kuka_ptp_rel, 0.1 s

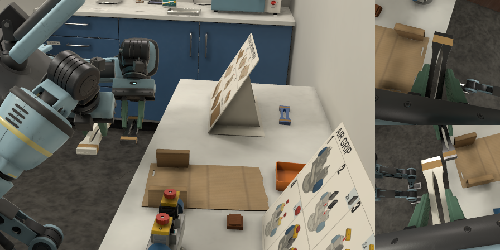R joints 118 57 -41 103 -56 102 -35, 454 -248 231, -6 63 -78, 100 10 1, 29. L joints 124 25 -64 106 -84 77 -2, 484 -33 158, 8 -61 -79, -99 -11 -1, 29. Torso joints 255. Base. Camera 767 -1156 640, -11 92 -39, 99 13 2

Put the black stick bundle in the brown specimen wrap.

R: PTP_REL {A1 -0.06, A2 0.33, A3 0.20, A4 0.34, A5 0.24, A6 -0.06, A7 0.05}
R: GRIP(0.2)
L: PTP_REL {A1 0.17, A2 -0.09, A3 -0.01, A4 0.29, A5 -0.09, A6 0.03, A7 0.40}
L: GRIP(0.1)
SET_base({forward 1.0, left 0.5, turn_left 0.09})
